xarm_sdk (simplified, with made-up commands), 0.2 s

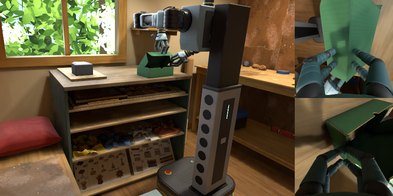R 468 -150 936, 59 54 -60, 2 73 68, 0, tips 19 -5 131, 19 9 131, -19 5 131, -19 -8 131. L 463 -39 1029, -9 1 -100, 100 -2 -9, 38, tips 19 28 130, 19 -26 130, -19 -26 130, -19 27 131. Base. Camera -798 1042 1180, 76 -58 -29, -60 -80 4
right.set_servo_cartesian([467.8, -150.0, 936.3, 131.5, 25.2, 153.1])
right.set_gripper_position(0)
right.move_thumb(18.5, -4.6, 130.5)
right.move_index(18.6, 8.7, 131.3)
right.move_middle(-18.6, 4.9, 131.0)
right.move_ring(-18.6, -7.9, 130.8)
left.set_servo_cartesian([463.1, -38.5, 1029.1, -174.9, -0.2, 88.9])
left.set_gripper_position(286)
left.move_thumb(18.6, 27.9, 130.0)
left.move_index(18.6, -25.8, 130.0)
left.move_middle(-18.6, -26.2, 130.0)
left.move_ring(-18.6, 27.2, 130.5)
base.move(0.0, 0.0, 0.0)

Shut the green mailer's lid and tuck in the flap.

right.set_servo_cartesian([468.0, -148.6, 932.5, 132.0, 25.3, 153.3])
right.move_thumb(18.5, -1.4, 129.8)
right.move_index(18.6, 2.2, 129.3)
right.move_middle(-18.6, 0.9, 129.1)
right.move_ring(-18.6, -3.0, 129.3)
left.set_servo_cartesian([463.9, -38.2, 1017.9, -193.7, -0.1, 88.4])
left.set_gripper_position(209)
left.move_thumb(18.6, 23.6, 130.3)
left.move_index(18.6, -19.8, 130.0)
left.move_middle(-18.6, -20.2, 130.0)
left.move_ring(-18.6, 20.8, 129.7)
base.move(0.1, 0.1, 0.0)
